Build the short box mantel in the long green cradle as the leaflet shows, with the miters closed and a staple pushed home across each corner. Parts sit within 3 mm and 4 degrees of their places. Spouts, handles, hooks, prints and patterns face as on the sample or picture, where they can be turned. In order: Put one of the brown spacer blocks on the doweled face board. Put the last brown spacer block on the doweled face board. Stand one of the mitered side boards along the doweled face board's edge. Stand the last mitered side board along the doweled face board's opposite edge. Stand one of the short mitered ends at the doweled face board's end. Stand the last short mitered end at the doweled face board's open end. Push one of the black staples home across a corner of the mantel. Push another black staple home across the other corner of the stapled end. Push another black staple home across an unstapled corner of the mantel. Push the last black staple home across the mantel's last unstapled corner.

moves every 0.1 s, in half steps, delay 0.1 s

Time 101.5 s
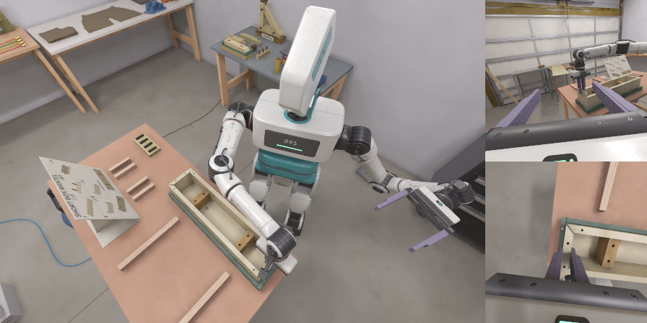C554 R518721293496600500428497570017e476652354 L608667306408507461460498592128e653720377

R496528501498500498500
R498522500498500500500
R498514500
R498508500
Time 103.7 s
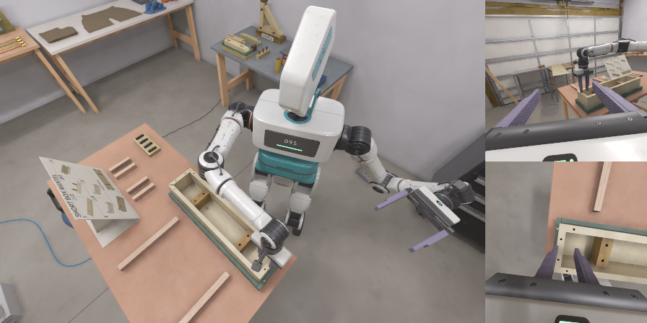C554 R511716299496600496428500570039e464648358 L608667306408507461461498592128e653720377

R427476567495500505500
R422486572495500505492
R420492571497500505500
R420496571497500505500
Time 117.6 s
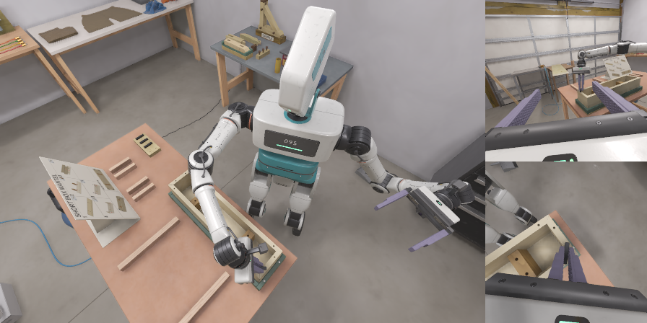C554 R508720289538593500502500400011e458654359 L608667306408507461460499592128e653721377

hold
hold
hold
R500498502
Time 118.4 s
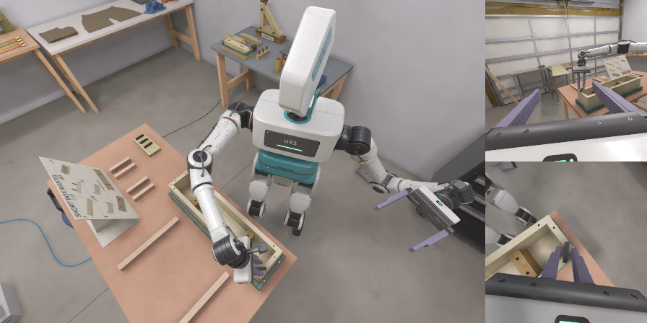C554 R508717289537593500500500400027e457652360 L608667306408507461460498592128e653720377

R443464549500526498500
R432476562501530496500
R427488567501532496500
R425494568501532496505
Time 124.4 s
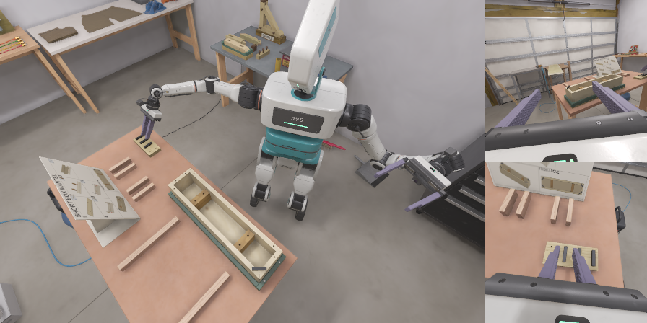C554 R355729464459581458428500570032e453684517 L619667337408507461460498592128e664720408

R498530500
R496540499
R493544496
R491544492e494514489
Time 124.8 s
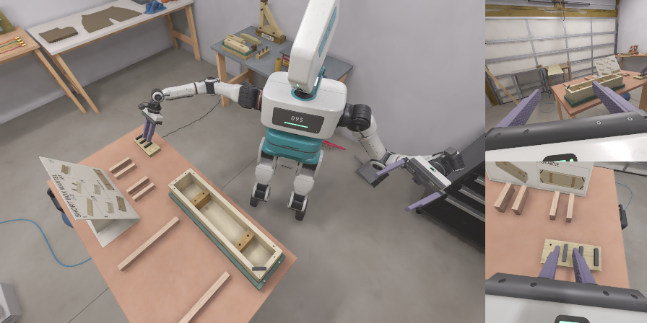C554 R354736464459581458428500570032e453685516 L619667337408507461461498592128e664720408

R490538490e491514486
R490530490e490508488
R495518495e493504493
R498510498e497504495
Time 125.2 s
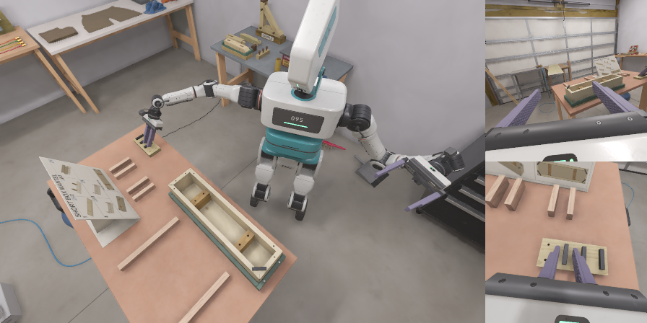C554 R352743462459581458428500570032e452687514 L619667337408507461461498592128e664720408

R500506500
hold
hold
R500500500500500498469
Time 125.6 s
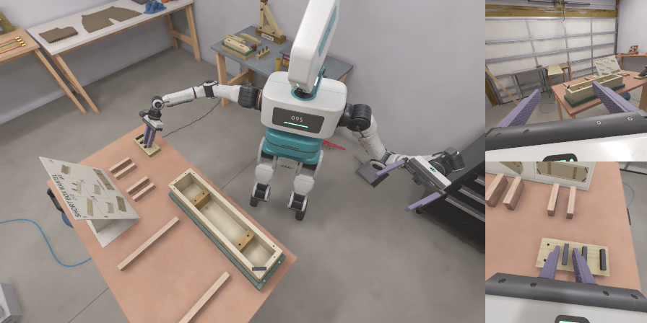C554 R352744461459581458428500570032e451688513 L619667337408507461460499592128e664720408

hold
R500500500500500500500
hold
hold
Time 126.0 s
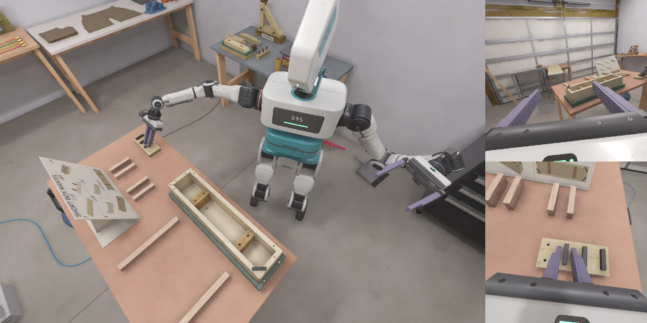C554 R352744461459581458428500570013e451688513 L619667337408507461460498592128e664720409

hold
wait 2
R500494500
R500486500
R503472496
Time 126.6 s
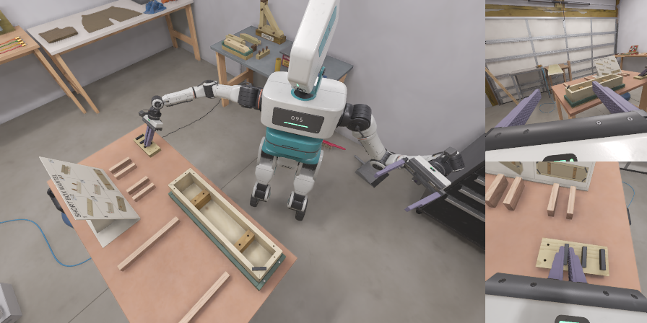C554 R352744461459581458428500570010e451688513 L619667337408507461460498592128e664720409

R508460489500496500500
R523448476500492500500
R538440465500488500500e508492512
R553440452500484500500e510494512
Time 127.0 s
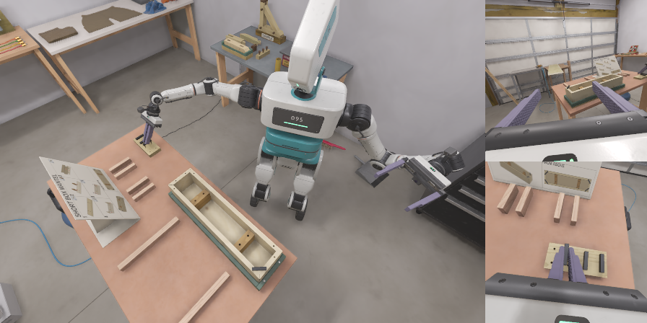C554 R355734458461581456426500567010e451685515 L619667337408507461460498592128e664720409

R564446438500484500500e508494510
R570452431500484500500e507494507
R572458429498484498500e503494505
R574464430498486498500e500494502
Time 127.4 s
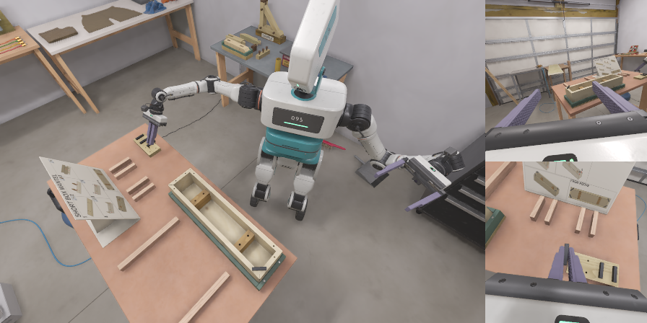C554 R370722444465581452418499558010e454683517 L619667337408507461460499592128e664720408

R574468428500486500500e498498500
R574472428500486500500e493494496
R575472426498486500500e489492494
R577476426498486498500e484492489
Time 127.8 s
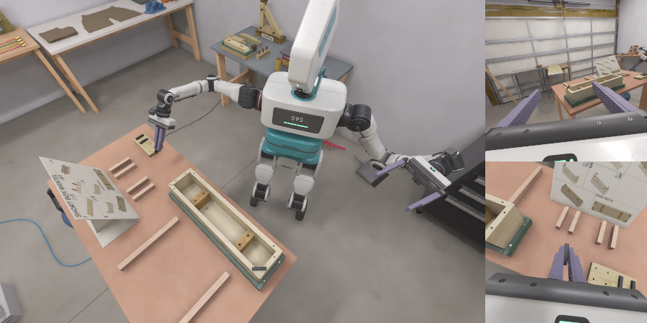C554 R388715426471581449412499548010e453682517 L619667337408507461460498592128e664720408

R577480426500488498500e479490485
R577482426500488500500e475484483
R579484426498488500500e472486476
R579486424498488498500e466484468
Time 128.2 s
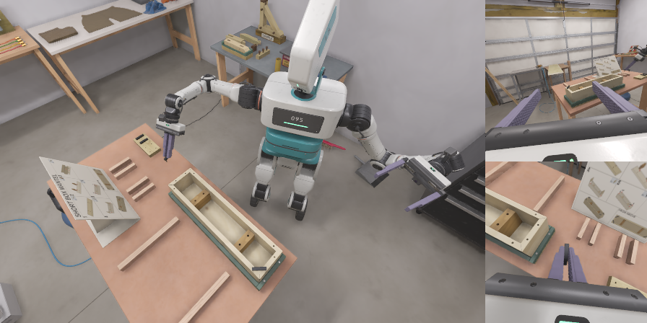C554 R403711412475581447409499541010e449679514 L619667337408507461460498592128e664720408

R577488424500488500500e461478463
R577490426500490500500e458472457
R579492426498490500500e459470453
R579492426498488500500e457466440
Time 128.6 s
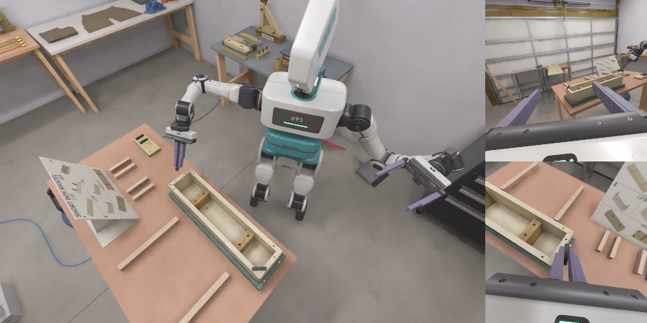C554 R420709395480581445406499534010e440674506 L619667337408507461460498592128e664720408

R579492424500490500500
R577494424500490498500
R577496426498490498500
R579496426498490500500
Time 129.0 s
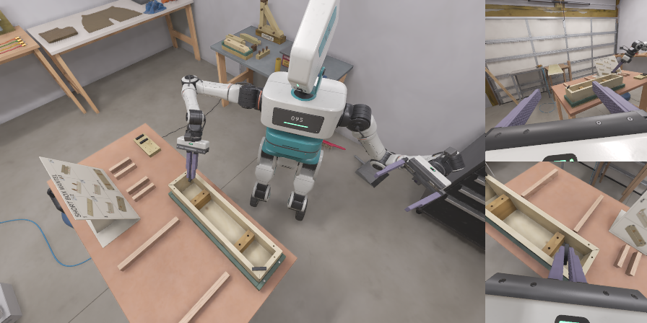C554 R437708378484581444404500527010e430665491 L619667337408507461460498592128e664720408

R579496426500490500500
R579496426500490500500
R577496424498490500500e496450391
R577496424498492500500
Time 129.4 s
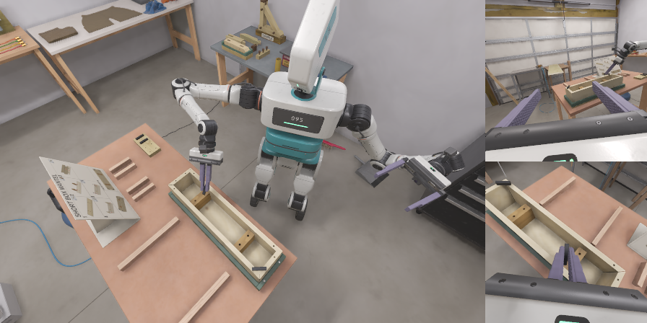C554 R455707362488581443402500519010e424655468 L619667337408507461460498592128e664720408

R577496426498492500500
R579498426500490500500
R579496426498490500500e529472400
R579496426498492500500e536474403
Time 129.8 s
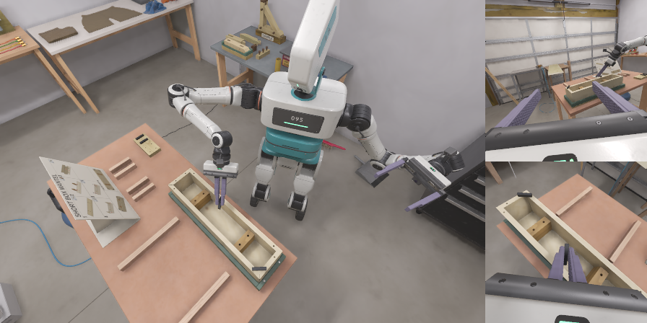C554 R472706345492581442401500513010e427646444 L619667337408507461460498592128e664720408

R577496426498492500500e544482405
R577496426500492500500e549486410
R577496426500492500500e554490415
R577500426498492500500e557496422
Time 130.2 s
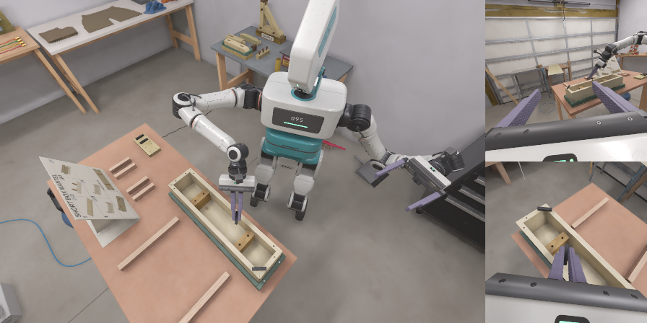C554 R489706329495581442400500507010e437641422 L619667337408507461460498592128e664720408

R576506428498492500500e558502428
R571516433498492500500e558510435
R562524439498492500500e555516444
R544522456498494500500
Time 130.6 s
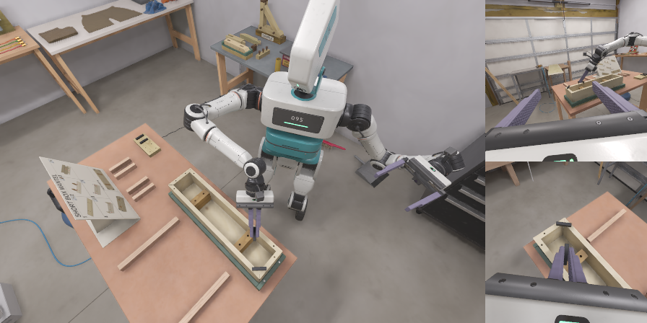C554 R505708313499581442400500501010e450641405 L619667337408507461460499592128e664720408

R528516473
R513508488500498500500
R501504496
R498500500
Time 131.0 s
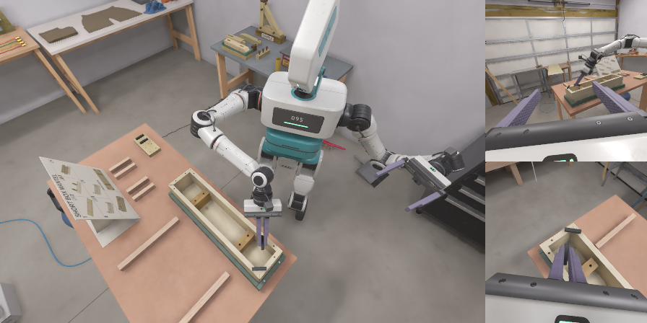C554 R511711308500581442400500499010e457644399 L619667337408507461460498592128e664720408

hold
hold
hold
R507500495
R516502491
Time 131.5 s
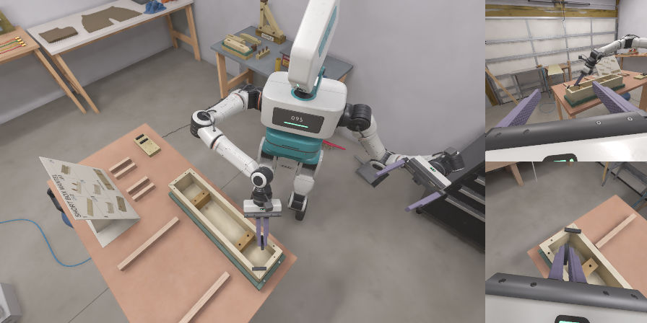C554 R511712308500581442400500499010e457644399 L619667337408507461460498592128e664720408

R530504486
R537504481498500500500
R537506481
R532506484
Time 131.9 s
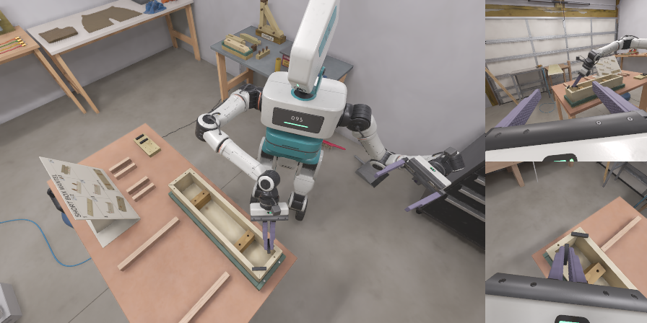C554 R518713304501581441400500499010e464646394 L619667337408507461460498592128e664720408

R523506488
R514508493
R507510495500502500500
R500512498
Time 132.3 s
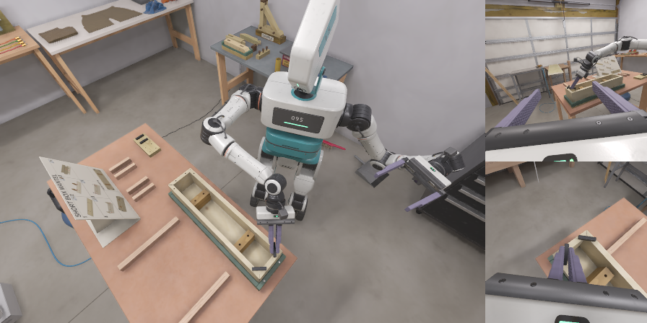C554 R522714302500581441400500499010e467647392 L619667337408507461460498592128e664720408

R496516501
R489518502502500502500
R484524501504502503500
R479530502505504505500
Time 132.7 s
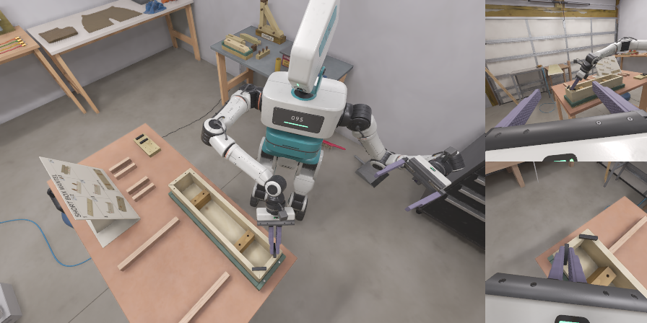C554 R522716302500581441400500500010e467648392 L619667337408507461460499592128e664720409

R475534503
R471540502505502507500
R469542504507504507500
R467550503
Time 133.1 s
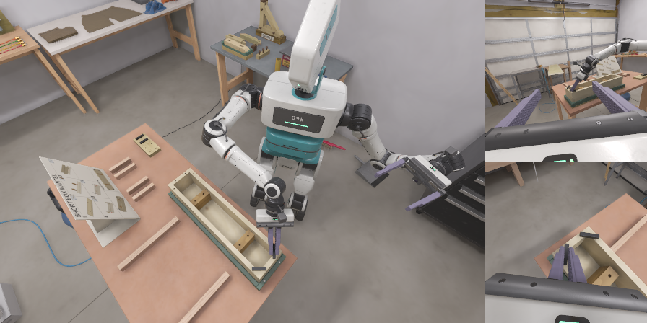C554 R522719302500581442400501500010e467650391 L619667338408507461460499592128e664720409

R465554503
R462558504508506510500
hold
hold
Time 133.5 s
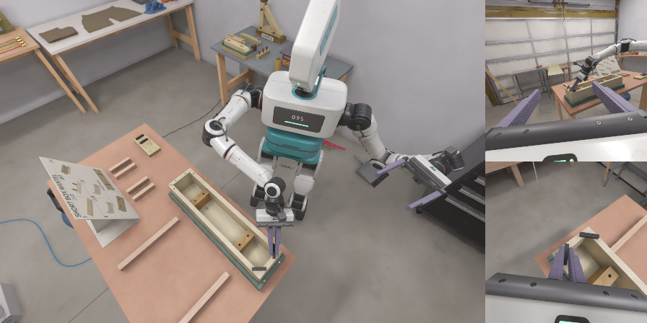C554 R522719302500581441400500500010e467650391 L619667338408507461460499592128e664720409

R469552504509504508500
R475544503509504506500
R485532503507502504500e509498496
R494520501505500503500e507498497
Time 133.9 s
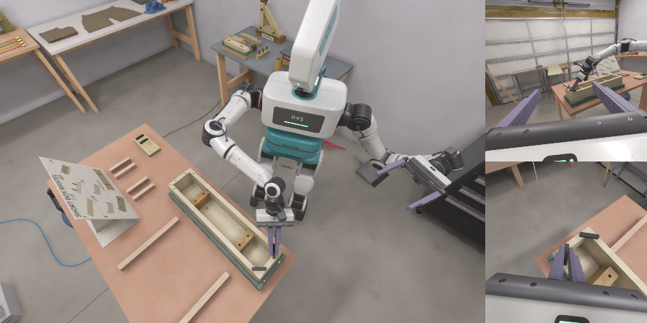C554 R522719302500580441400500500010e467649392 L619667338408507461461499592128e664720408

R500510502504500501500e505502497
R504504501502498500516e502502498
R506504501e504496499
Re504496499
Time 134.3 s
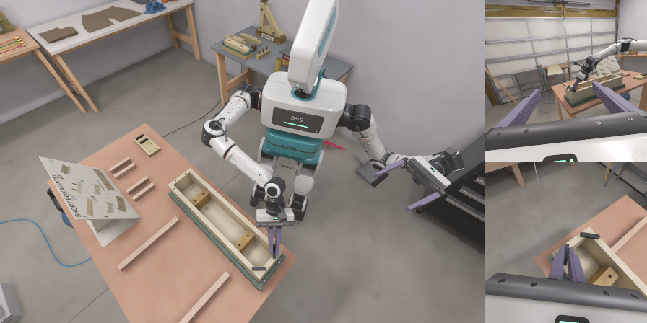C554 R522719302501581441400500499010e467649392 L618667337408507461461499592128e664720408

hold
R502502500
hold
R500500500
R495492503
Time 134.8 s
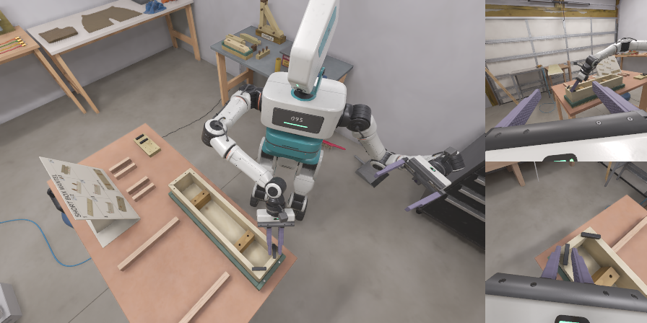C554 R523719302501581441400500499026e468648391 L619667337408507461460499592128e664720408

R488480510500502500500
R470466525500504500500
R455460540500506500500
R440464555500506500500
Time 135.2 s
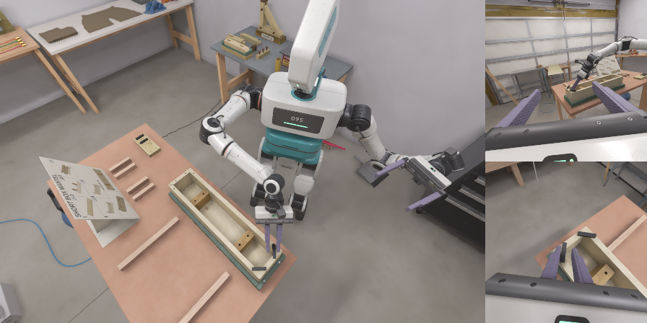C554 R518714306499581441400500501026e462644396 L619667337408507461461498592128e664720408

R431476567502506500500
R425488574502506500500
R423494576502508500505
R421500576502508500500e436494573
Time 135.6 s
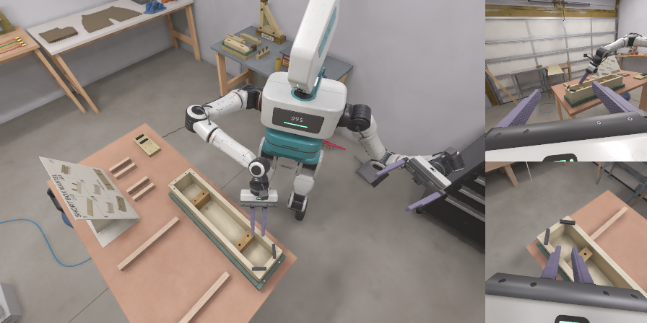C554 R503709321497581441400500506026e446642410 L619667337408507461461498592128e664720408

R421502576502508500500e441496578
R423502576504508501500e442502584
R423502576504508501500e447510587
R421502576502508500500e451514596
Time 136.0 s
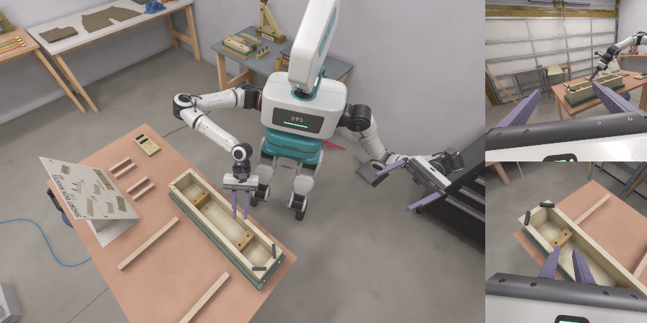C554 R488709335494581442401500511031e436641423 L619667337408507461461498592128e664720408

R421502576502508500500e459516602
R423502576502508500500
R423502576502508500500
R421500574502508500500
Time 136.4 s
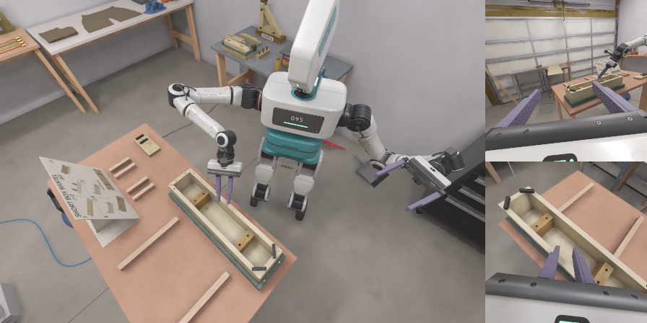C554 R471709352491582443401500517031e427646446 L619667337408507461461498592128e664720408

R421500574504508501500
R421500574504508501500
R421502574502508500500
R421502576502508500500
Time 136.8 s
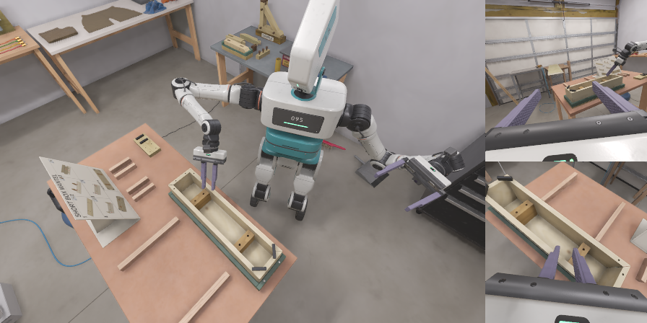C554 R454709369487582445402500522031e425656471 L619667337408507461461498592128e664720408

R423500574502510500500
R423502576502510498500e539556588
R423504576502510500500e545556581
R425504576502510500500e547550569
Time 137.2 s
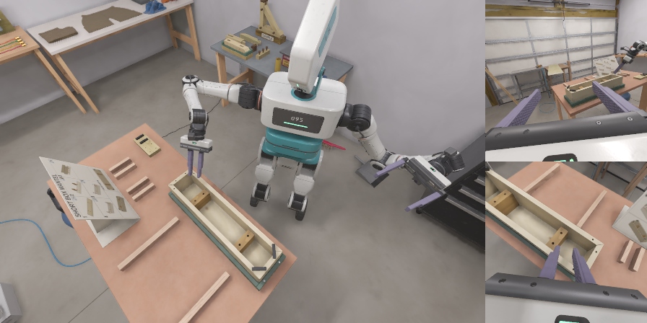C554 R437709386484583446404500528031e432668494 L619667337408507461461498592128e664721408

R425504576502510500500
R423506576502510500500
R423508578502510500500e544526544
R423508576502510500500e538524532
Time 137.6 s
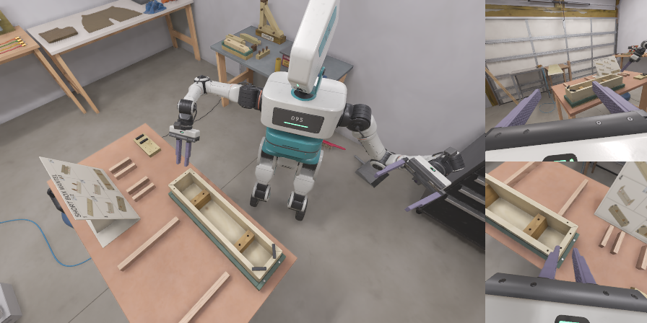C554 R420710403481583448406500535031e443677508 L619667337408507461461499592128e664720408

R421508574502510500500e533520527
R421510576502510500500e528516520
R423512576502510500500e523516515
R423514574502512500500e520510514
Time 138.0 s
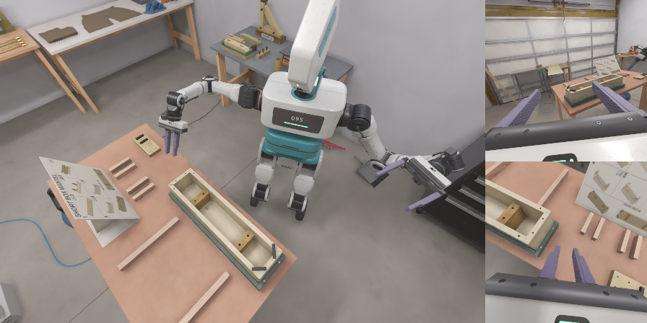C554 R403712420478584450409501542031e451682515 L619667337408507461461498592128e664720408

R425516574502512500500e512504509
R425518576502512500500e509502506
R423520576502512500500e504500503
R423524574502512500500e498498500
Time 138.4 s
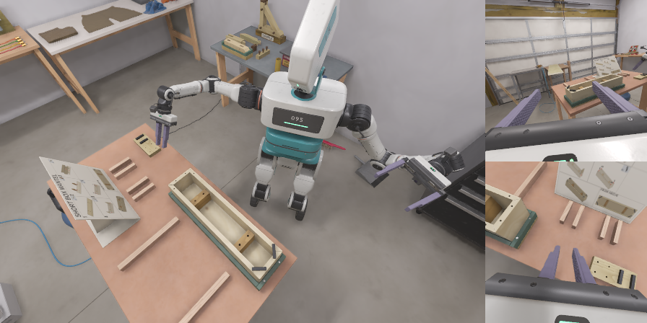C554 R386715436474584453413501549031e454684517 L619667337408507461461498592128e664720408

R426526572504512501500e495498497
R426528572504514501500e488496491
R424532572502514500500e486496489
R424536570502514500500e482494486
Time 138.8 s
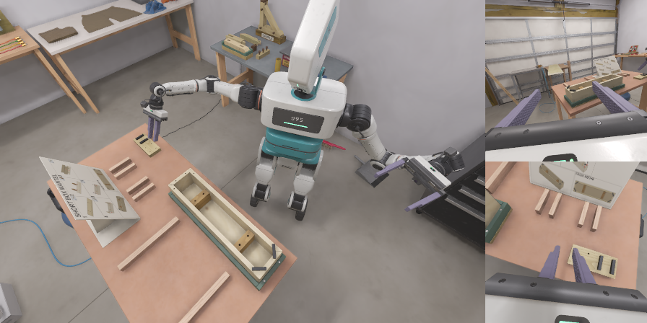C554 R369721453471585457418500557031e453683517 L619667337408507461461498592128e664720408

R425540566502516500500e477494481
R429544557502516500500e472494476
R435546546502514500500e471496472
R451538531502512500500
